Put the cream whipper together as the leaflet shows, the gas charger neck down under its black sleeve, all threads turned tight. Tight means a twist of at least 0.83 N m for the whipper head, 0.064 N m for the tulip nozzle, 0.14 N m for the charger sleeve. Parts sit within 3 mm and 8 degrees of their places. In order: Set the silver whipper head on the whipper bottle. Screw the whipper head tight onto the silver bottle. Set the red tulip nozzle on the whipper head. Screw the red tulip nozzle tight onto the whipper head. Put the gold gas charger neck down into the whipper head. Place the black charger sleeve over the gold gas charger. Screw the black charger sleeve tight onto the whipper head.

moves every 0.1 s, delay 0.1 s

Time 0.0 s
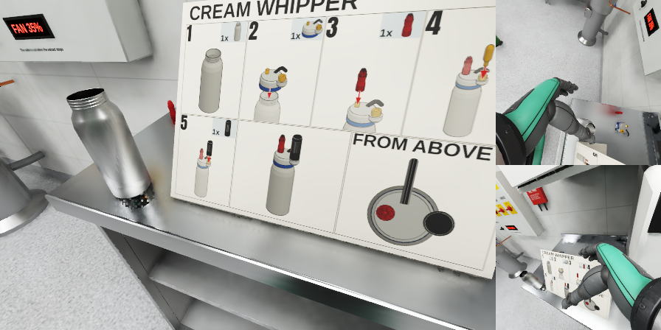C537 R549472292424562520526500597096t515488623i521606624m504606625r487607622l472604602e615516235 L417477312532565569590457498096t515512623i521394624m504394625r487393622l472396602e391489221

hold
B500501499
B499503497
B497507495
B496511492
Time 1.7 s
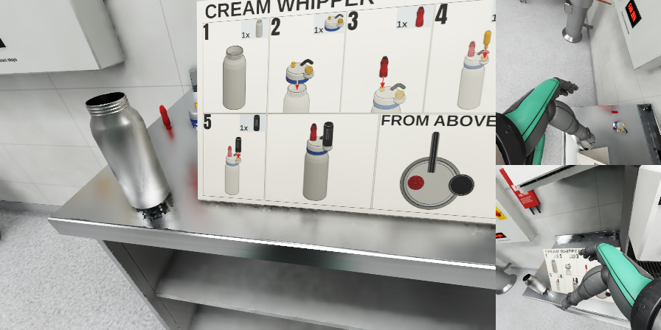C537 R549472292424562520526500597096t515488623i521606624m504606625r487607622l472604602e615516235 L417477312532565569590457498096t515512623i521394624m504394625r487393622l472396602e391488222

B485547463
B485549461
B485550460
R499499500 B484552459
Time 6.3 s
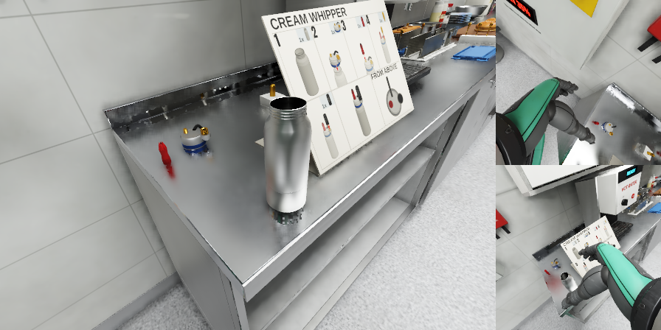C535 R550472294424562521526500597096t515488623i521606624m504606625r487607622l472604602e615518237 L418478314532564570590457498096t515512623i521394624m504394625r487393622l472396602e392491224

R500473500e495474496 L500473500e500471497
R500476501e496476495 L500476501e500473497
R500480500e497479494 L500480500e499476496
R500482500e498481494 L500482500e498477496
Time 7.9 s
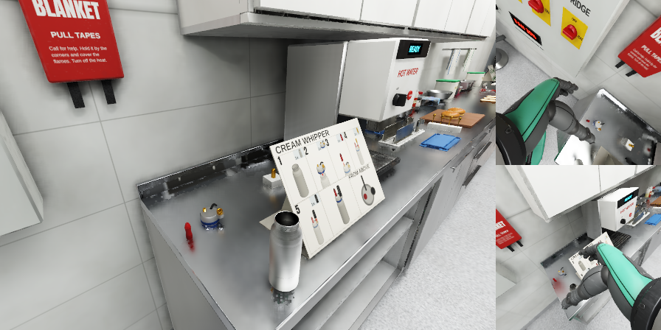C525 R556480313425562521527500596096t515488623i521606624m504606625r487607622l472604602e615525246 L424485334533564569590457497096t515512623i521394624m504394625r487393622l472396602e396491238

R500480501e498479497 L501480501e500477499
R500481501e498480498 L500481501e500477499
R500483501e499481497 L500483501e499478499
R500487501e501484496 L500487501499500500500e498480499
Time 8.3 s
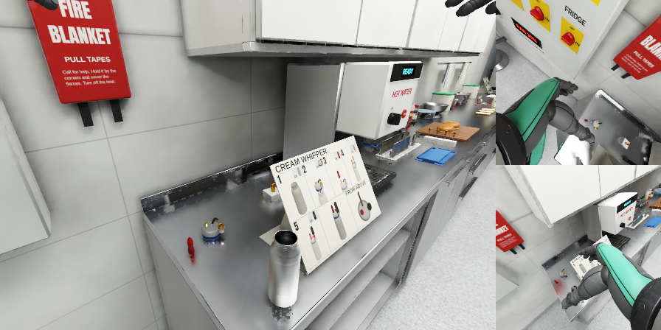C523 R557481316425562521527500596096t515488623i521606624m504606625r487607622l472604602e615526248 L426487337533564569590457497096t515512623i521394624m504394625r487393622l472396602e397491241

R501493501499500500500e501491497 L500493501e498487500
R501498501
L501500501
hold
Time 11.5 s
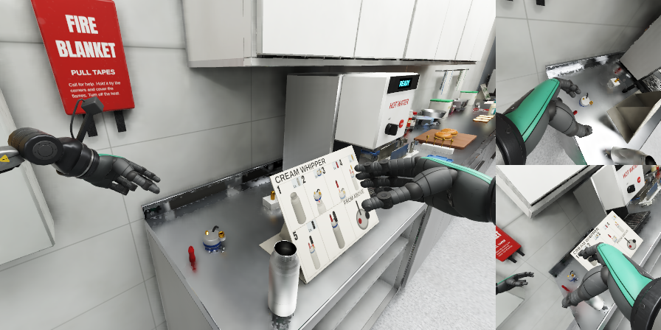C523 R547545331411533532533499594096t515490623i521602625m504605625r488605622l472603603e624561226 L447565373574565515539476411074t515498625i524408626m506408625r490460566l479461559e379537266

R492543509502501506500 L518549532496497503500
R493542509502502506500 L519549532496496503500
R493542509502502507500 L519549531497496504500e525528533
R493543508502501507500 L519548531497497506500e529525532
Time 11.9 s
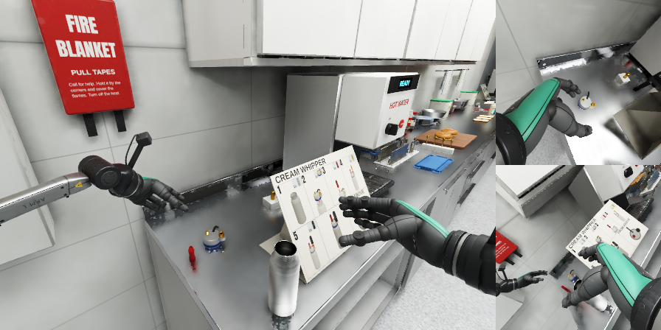C523 R543566335409523535536499593096t515490623i521602625m504605625r488605622l472603603e620574224 L458589388570570513542474413074t515498625i524408626m506408625r490460566l479461559e390554286

R493543508502501506500 L518543531496497514500
R493543508502502506500 L517537529494498523500
R494542509502502506500 L515526525494499529500
R494542509502501506500 L512516520495499532500
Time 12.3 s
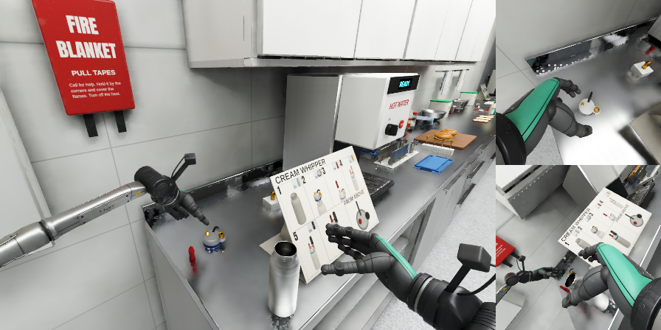C523 R540585339408513537537500593096t515490623i521602625m504605625r488605622l472603603e613585223 L466605400546589507549482415074t515498625i524408626m506408625r490460566l479461559e409561302

R494538507502501506500 L509512516495499533500
R494532506502502505500 L507512514495499532500
R495525505501501503500 L504516510496499523500
R497518504501501502500 L500520505498499512500
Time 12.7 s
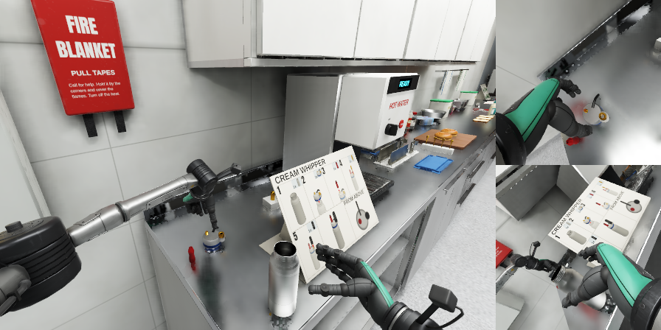C523 R538598341408505539539499592096t515490623i521602625m504605625r488605622l472603603e609589225 L470610405508600502552498414074t515498625i524408626m506408625r490460566l479461559e426559311

R498510502 L496516501499499505500
R498504500500500501500 L496507500
hold
R501499500 L499501499
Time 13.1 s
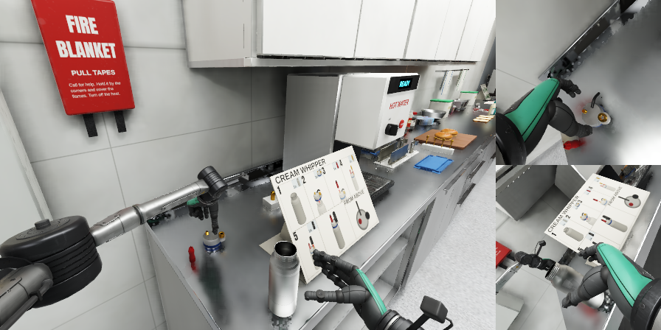C523 R537602342408503539539499592096t515490623i521602625m504605625r488605622l472603603e608591227 L469615406500600500552500415074t515498625i524408626m506408625r490460566l479461559e434560313

hold
hold
R488505505t500505501i500499500m500498500r500498500 L501509499500499501500
R474510510t500506501i500497500m500495500r500495500l500498501 L502519497500498501500
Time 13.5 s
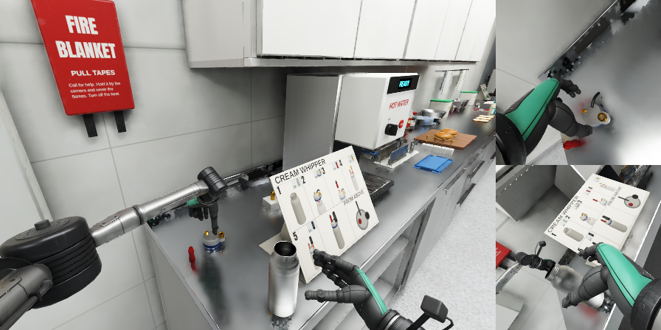C523 R537602343408503539539500592096t515490623i521602625m504604625r488605622l472603603e608590227 L469615406500600500553500415074t515498625i524408626m506408625r490460566l479461559e433560313

R464510515m500495500 L502524497
R461506518500501499500i500501499m500496500r500496500 L501524499501499500500
R466503515 L500521499
R476501510i500504498r500499500 L500514499
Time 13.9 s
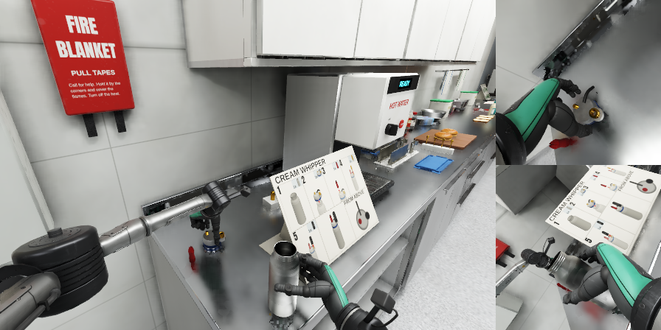C523 R521606349408503539539499592087t515496625i521595627m504599625r488599622l472601604e595600232 L470626405499600501554501416074t515498625i524408626m506408625r490460566l479461559e436564312

R487500505t500501500i500508498l500503498 L500507499
Rt500507501i500505499m500498500r500497500
Rt500512502i500501500m500497500
Rt500513501i500496501m500496500r500501500l500501500
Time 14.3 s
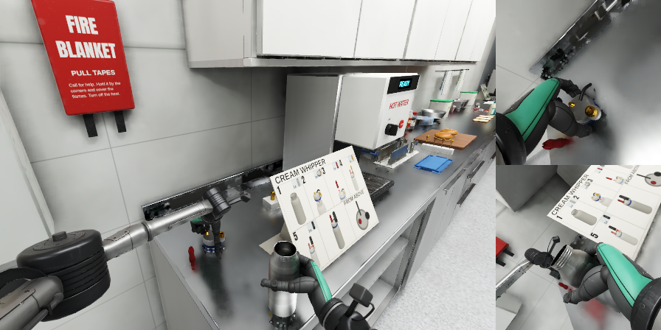C523 R516606351408504540540499592085t515499625i521600626m504598625r488597622l472604602e587604235 L470629405499600501554501416074t515498625i524408626m506408625r490460566l479461559e437565312

Rt500494499i500499499m500501500l500495503
Rt500489498i500500499r500502500
Rt500491499i500503499m500497500r500497500l500499501 Lt500499500i500501500m500503500
Rt500497499i500497499m500490500r500491500l500498501 Lt500494500i500507500m500508500
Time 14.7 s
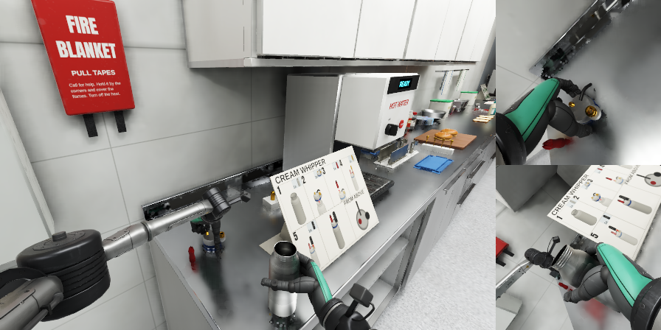C523 R516606351408504540540499592086t515496624i521598626m504597625r488598622l472600605e587604235 L470629405499600501554501416074t515498625i524409626m506409625r490460566l479461559e437565312

Ri500490500m500488500r500488500l500494503 L501500501500500501500t500490500i500510500m500512500
Ri500489500m500488500r500488500 Lt500490500i500510500m500512500
Ri500489500m500488500r500488500l501493503 Lt500491500i500511500m500511500
Ri500489500m500488500r500488500l501490502 Lt500502500i500502500m501500500
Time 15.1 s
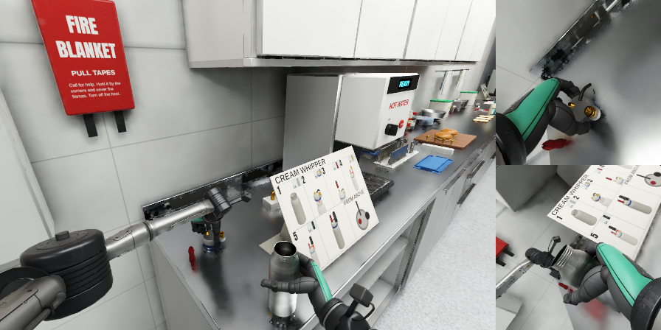C523 R516606351408504540540499592073t515496624i521587626m504582625r488583622l472594608e587604235 L470629405498600501554502416055t515490625i524419626m506420626r490460566l479461559e438565312

Ri500489500m500488500r500488500l500489502 Lt500493499i499502499m500503499r500500499l500500499
Ri500489500m500489500r500488500l500502499 Lt501483498i499505499m500506498r500500497l500500497
Ri500488500m500500499r500500499 L500497499t501476497i499508499m500510498l501500497
Rt500505501i500500499m500500499r500499500l500499500 L501483497i499509499m500510497r500500497
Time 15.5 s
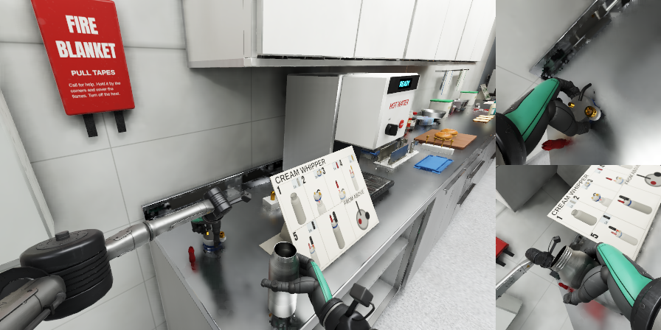C523 R516606351408504540540499592060t515496624i521573626m504570625r488571622l472591608e587604235 L470628405498600501554502416053t515488624i524419625m506421625r490460564l479461557e437565312

Rt500513501i500500499m500500499r500498500l500496501 L503468494499500498500t501476496i499513498m500514497r500500497l501499498
Rt501521501i500497498m500496499r500498500 L509459481499498496500l501500498
Rt501524500i500492499m500495499r500497499l500498501 L516456468499497493500r500500497l500500498
Rt500517500i500492499m500495499r500495499 L519456461498497492500r500500497l500500498
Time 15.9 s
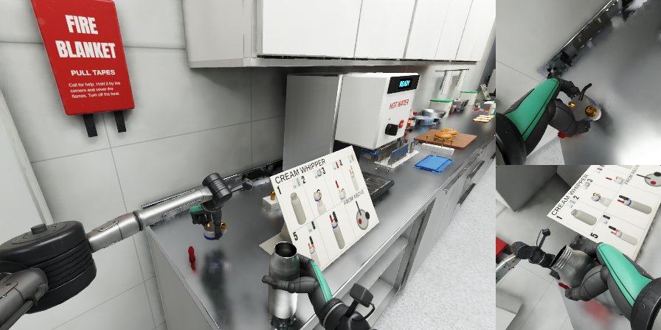C523 R516606351408504540540499592046t516510625i521573624m504571625r488572622l472587609e587604234 L474613397505600501556498417052t515488624i524420625m506421625r490460561l479460555e428560312

Rt500518498i500486498m500488498l500499500 L519456460498497492500
Ri500484497m500487497 L519457460498497492500i499512499r500499498l500499498
Ri500485497r501494498 L520457461497497492500
Ri500488497m501490497 L521458461497497492500
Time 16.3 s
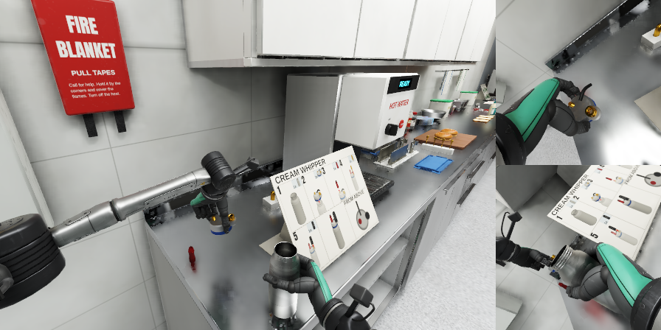C523 R516606351408504540540499592042t515511624i521570624m504567625r487570622l472585609e587604235 L483594380517599499559489420052t515488624i524420625m506421625r490460558l479460552e421556310

L524459460498497493500t502476496r500499498l500499499
L531465460498497497500e512488507
L540474462498497502500e525475513
L548485465499497508500r499498499e539465516
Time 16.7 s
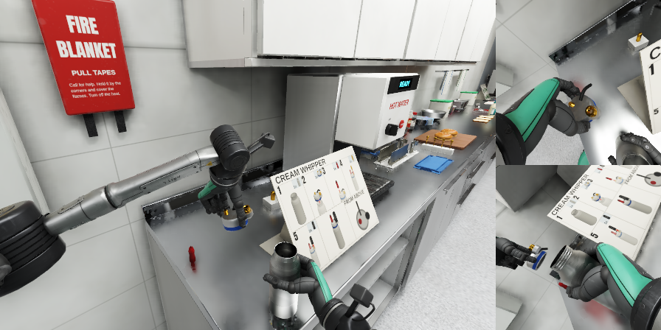C523 R516606351408504540540499592042t516511624i521570624m505567625r488570621l472586609e587604235 L497579363521598499563485423052t515488624i524420625m506421625r490459556l478459551e425550313

L553493468500497512500e551462514
L553499472500497513500e559463509
L547502477500497512500e560468503
Re500502500 L529509485500498508500e540479499
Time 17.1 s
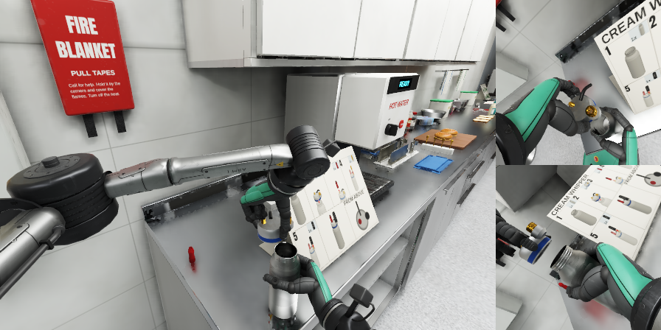C523 R516606351408503540540499592042t516511624i521570624m505567625r488570621l472586609e587604234 L518578351503600500568498426052t515488624i524420626m506421625r490457556l478458551e449534317

L512513494500500504500e518489498
L502509499e507492499
L499505499e502495499
L500501499500500499500e500494498
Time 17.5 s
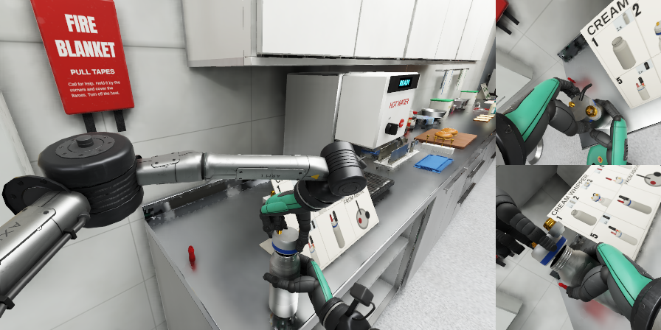C523 R516606351408504540540499592042t516511624i521570624m505567625r488570621l472586609e587604234 L521583349499600500568500426052t515488624i524420626m506421625r490457556l478459551e454530316

Le501494499
hold
hold
hold
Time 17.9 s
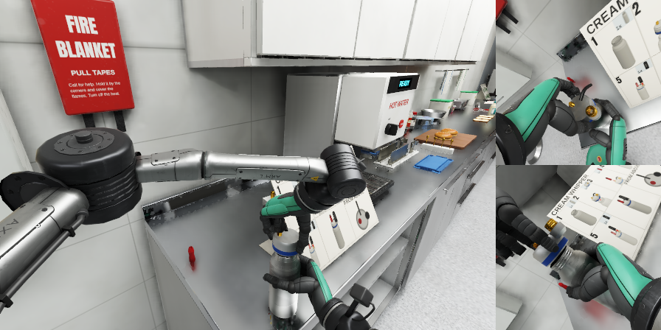C523 R516606351408504540540499592042t515511624i521570624m505567625r488570621l472586609e587604235 L521583349500600500568500426052t515488624i524420626m506421625r490457556l478459551e454529316

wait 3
R499499499
Rt501517499i499490499m500491496r500496499l500499500
hold
hold
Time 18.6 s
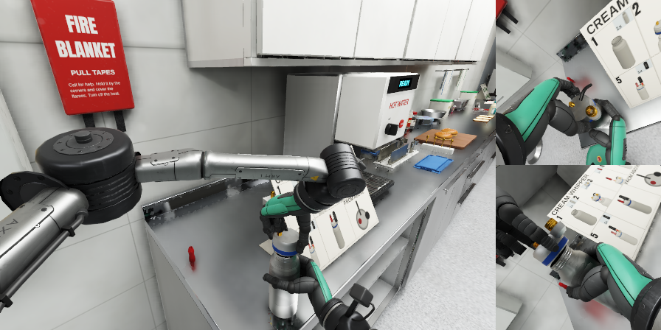C523 R516606351408504540540499592042t515512624i521570624m505567625r488570621l472585609e587604234 L521583349500600500568500426052t515488624i524420626m506421625r490457556l478459551e454529316

L499499499501500499500
L497501498503499497500e492494499
R500499500 L496502498503499496500
Le496494499
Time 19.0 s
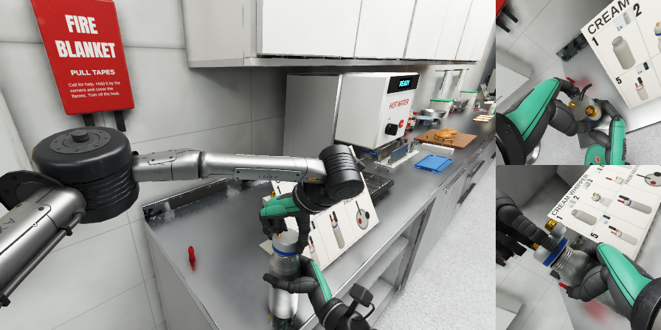C523 R516606351408504540540499592042t516512624i521571625m504567625r488570621l472585609e587604234 L520584349503600503568500427052t515488624i524420626m506421625r490457556l478459551e452528315

L500501499
L500502500e501492498
L500503499e503491498
L500499499e500504501
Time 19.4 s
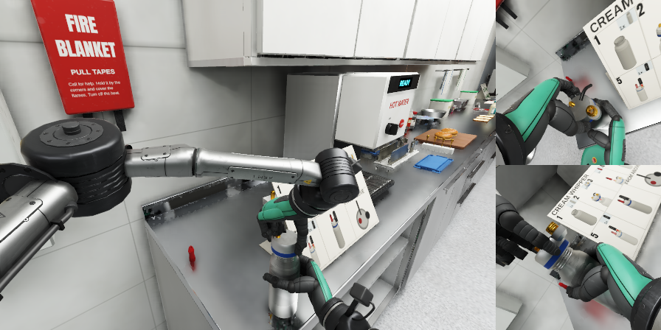C523 R516606351408504540540499592042t515512624i521571625m504567625r488570621l472585609e587604234 L520584349504600503568500427052t516488624i524420626m506422625r490457556l478459551e452525315

hold
R499500500
Ri500488497m500490495l500499500
hold
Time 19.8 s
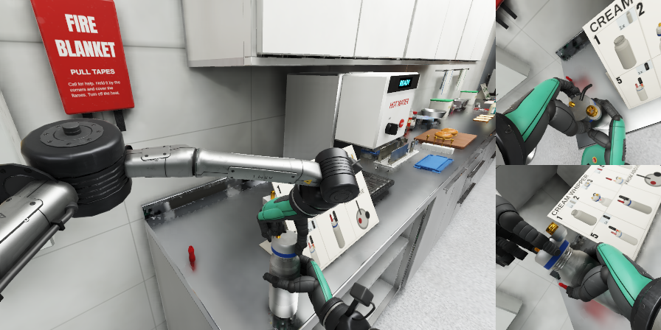C523 R516606351408504540540499592042t516512624i520571625m504567625r488570621l472585609e587604234 L520584349504600503568500427052t516489624i524421626m506422625r490457556l478459551e452526315

hold
hold
L499498499502500499500
L499498497503500498500e497491498
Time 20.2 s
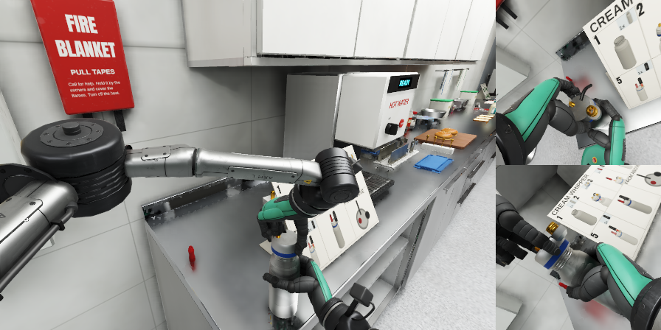C523 R516606351408504540540499592042t516511624i521570624m504566625r488570621l472584609e587604234 L520584349504600503568500427052t516489624i524421626m506422625r490457556l478459551e452526315

L499499498e499491498
L499500499501500499500e500492498
L500501500e500496499
L500502500
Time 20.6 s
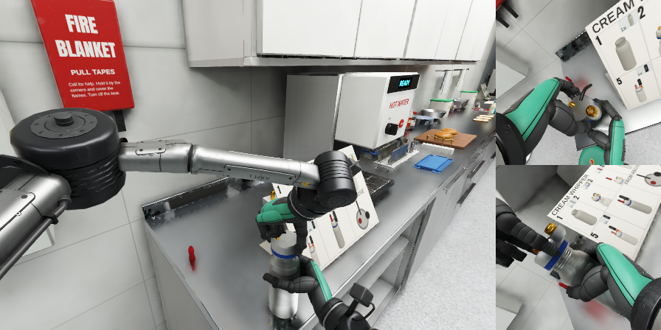C523 R516606351408504540540499592041t516512624i521570624m504566625r488570621l472584609e587604235 L520584348506600506568500427052t516489624i524421626m506422625r490457556l478458551e451523314

Rt500518498i500490498m500494498r500498500l500499500 L500503500
L500503500
L500499500
hold
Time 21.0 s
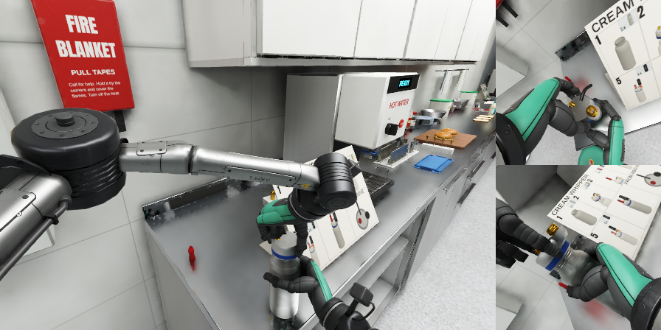C523 R516606351408504540540500592040t516513624i521571624m504567625r488570621l472583609e587604235 L520585349506600507568501427052t516489624i524421625m506422625r490457556l478458551e451523315

hold
L499499500
hold
hold
L500500500500503500500
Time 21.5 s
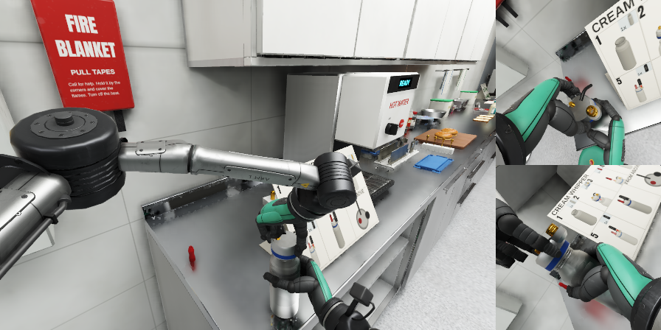C523 R516606351408504540540500592040t516513624i521571624m503567625r488570621l472583609e587604234 L520585348506600506568501427052t516489624i524421626m506422625r490457556l478458551e451523314

L500501500500507500500
L499501500500516500500t500475496
L499501500500525500500
L499501501500532499500
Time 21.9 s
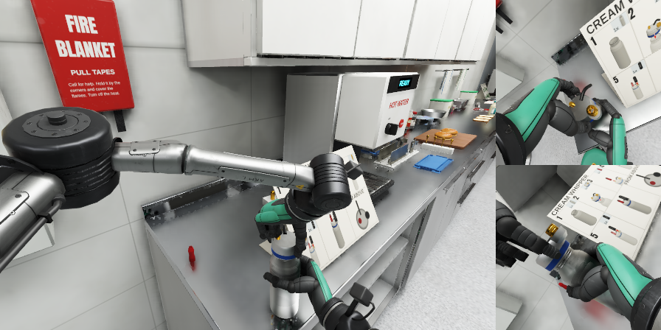C523 R516606351408504540540500592040t516513624i521571624m503567625r488570622l472583609e586604234 L520585349507600505554501416052t517489624i524421625m506422625r490457556l478458551e445523314

L499501501500537499500
L499501500501539499500
L500500500500539499500
L500500500500540499500t498475496i500511499e467507492
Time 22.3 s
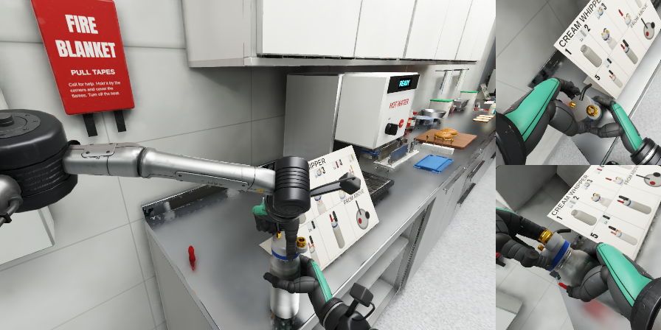C523 R516606351408504540540500592040t516513624i521570624m504567625r488570622l472583609e587604234 L520585349508600503510502400052t517489624i524421625m506422625r490457556l478459551e433523313

L500500500500540498500
L500500500500539498500
L501499500500539498500
L501499501500540499500
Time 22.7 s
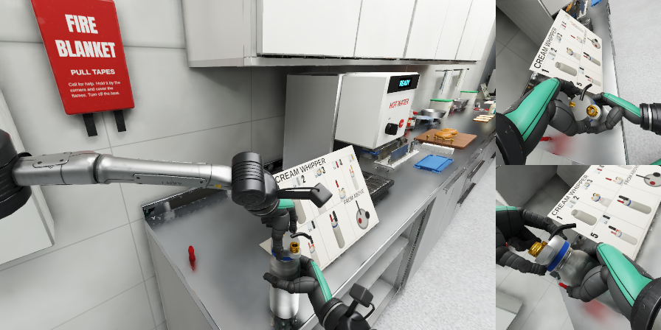C523 R516606351408504540540500592040t516513624i521570624m504566625r488570621l472583609e586604234 L520585349508600497446502416052t515488625i525420626m506422625r490457556l478459551e419528309

Rt501516499m501493497r500496499 L501498501500537499500e495508499
L501498501500523499500
hold
hold
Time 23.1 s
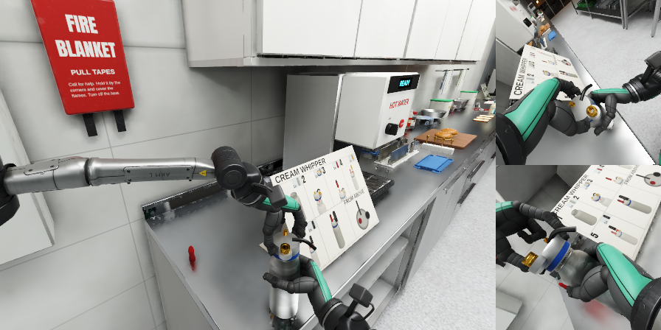C523 R516606351408504540540500592040t516513624i521570624m504566625r487570621l472583609e586604234 L520586349507600495416503446052t515488624i525420626m506422625r490457556l478459551e417531309

L500498499499500500500
hold
hold
Rt501521498i499487498m500492497l500499500 L500499499t500482498i499509499m500510498
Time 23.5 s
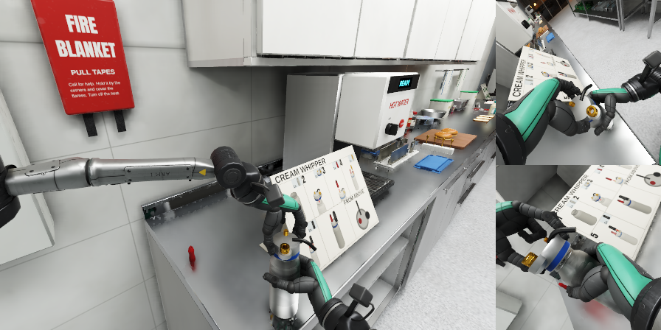C523 R516606351408504540540499592040t516513624i521570624m504566625r487570621l472582609e586604234 L521586349507600494416503445052t515488625i525420626m506421625r490457556l478459551e417531309

Rt501528495i499483496m500490496r501495499 Lt500494500i500503500m500504500
Rt502529495l500499500 Lt500501500i500499500m500499500
Rt502529495l500499500 Lt500501500i500499500m500499500
Ri500483496m501490496 Lt500502500i500498500m500498500
Lt500502500i500498500m500498500
Lt500505500i500494500m500493500r500501501l500501501
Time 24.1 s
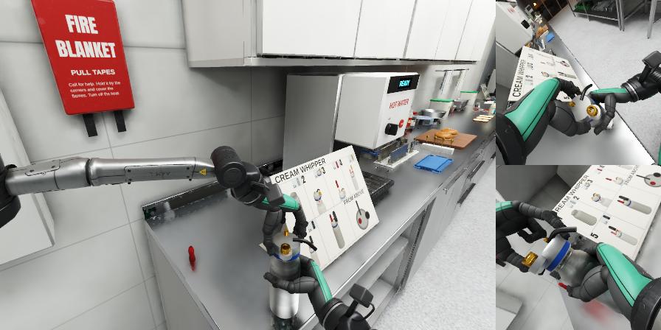C523 R516606351408504540540499592038t516514623i521570624m504566625r488570622l472581609e587604234 L521585349507600494416502446058t515491625i525417626m506418626r490457556l478459551e417531309

Lt500509500i499490500m500487499r500501502l500501504
Lt500509499i499489499m500488499r500502506l500501503
Lt500506500r500501504l501501506
Li500497500m500498500r500503504l501501504
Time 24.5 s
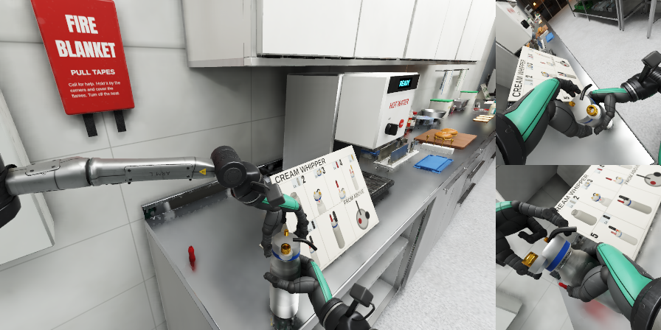C523 R516606351408504540540499592038t516514623i521570624m505566625r488570622l473581609e587604234 L521585349507600494416502446077t515499624i524407625m506406625r490459560l478460554e417531309

Lt500501500r500502503l501501504
Lr500501503
Rr500494498l500498500
L499498500502500499500
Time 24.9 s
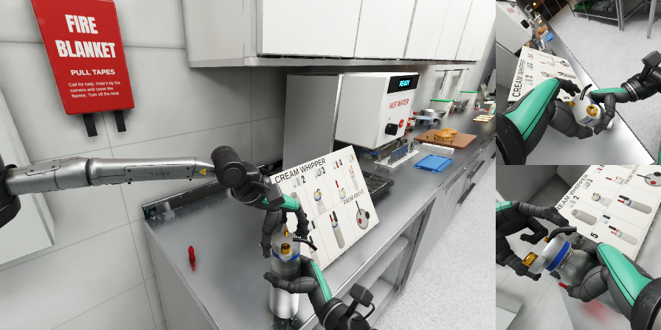C523 R516606351408504540540499592038t516514623i521570624m505566625r488570622l473581609e587604234 L520585349507600494416502446080t515501624i524405626m506406625r490461564l479461559e417531309

L495494498509498492500r500499501
L492489498517496483500r500499501
L489487510521494479500r500499501
L490490525519493481500r500500501
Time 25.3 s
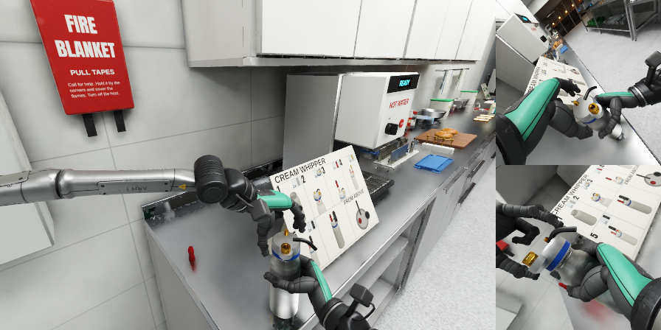C523 R516606351408504540540499592038t516514623i521570624m505566625r488569621l473580609e587604235 L518581352527595516423531445080t515501624i524405626m506406625r490460565l479461559e406534303

L507496536512494488500r500500501
L525502540504495496500
L533503528501495500500
L530501513501496500500
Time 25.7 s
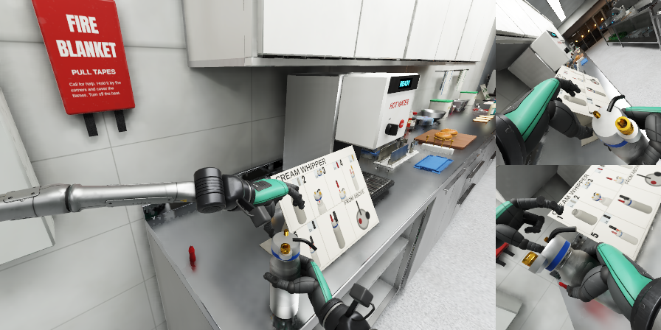C523 R516606351408504540540500592038t517514623i521570624m505566625r488569621l473580609e587604234 L526580366535590528431545443080t515501624i524405626m506406625r490460566l479461559e413539307

L517500504
L504499501500499500500
hold
hold
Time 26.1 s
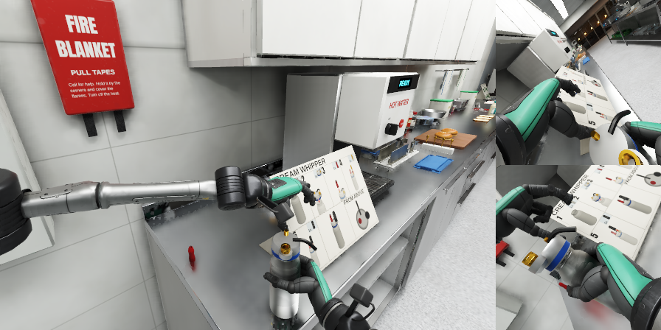C523 R516606351408504540540499592038t516514623i521570624m505566625r488569621l473580609e587604234 L531580367534589529432545442080t515501624i524405626m506406625r490460566l479461559e417539310

L506500498
L513500495
L518500489
L520499482
